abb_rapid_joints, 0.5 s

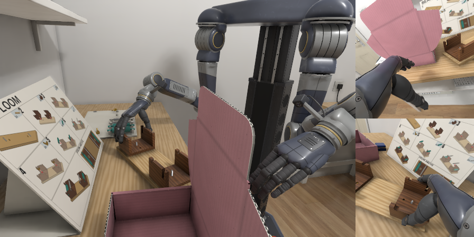R joints 10 3 6 110 26 -72 1, 477 -198 63, 14 40 -91, 99 -14 9, 96, tips 16 -7 123, 21 109 122, 5 104 126, -13 109 119, -28 105 101. L joints 35 7 0 114 45 -88 -31, 442 257 106, 18 -31 -93, -95 20 -25, 96, tips 15 12 123, 21 -106 124, 4 -106 125, -13 -107 122, -28 -104 102. Torso joints 578. Base. Camera 869 392 391, -67 -66 -34, -71 70 3
T_ROB_R: MoveAbsJ [9.8,2.9,5.6,110.3,25.7,-72.4,1.1], vmax, fine, tool0;
T_ROB_R: g_MoveTo 96.0;
T_ROB_R: Set_thumb [15.7,-7.5,123.5];
T_ROB_R: Set_index [21.4,109.4,121.6];
T_ROB_R: Set_middle [4.5,103.6,126.0];
T_ROB_R: Set_ring [-12.6,109.3,119.3];
T_ROB_R: Set_little [-28.5,105.3,101.1];
T_ROB_L: MoveAbsJ [34.5,7.0,-0.5,113.5,45.1,-88.3,-30.5], vmax, fine, tool0;
T_ROB_L: g_MoveTo 96.0;
T_ROB_L: Set_thumb [15.0,12.0,123.1];
T_ROB_L: Set_index [21.1,-105.6,124.2];
T_ROB_L: Set_middle [4.0,-106.2,125.3];
T_ROB_L: Set_ring [-12.6,-106.9,121.5];
T_ROB_L: Set_little [-28.1,-104.4,102.2];
Set_torso [578.0];
Set_base [0.0,0.0,0.0];

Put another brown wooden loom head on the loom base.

T_ROB_R: MoveAbsJ [9.7,2.4,5.6,109.6,25.9,-71.1,0.5], vmax, fine, tool0;
T_ROB_R: g_MoveTo 85.8;
T_ROB_R: Set_thumb [14.9,-5.3,123.5];
T_ROB_R: Set_index [21.4,106.6,122.5];
T_ROB_R: Set_middle [4.4,101.7,126.0];
T_ROB_R: Set_ring [-12.6,109.2,119.2];
T_ROB_R: Set_little [-28.2,105.2,101.1];
T_ROB_L: MoveAbsJ [34.5,7.1,-0.5,113.4,45.0,-88.3,-30.5], vmax, fine, tool0;
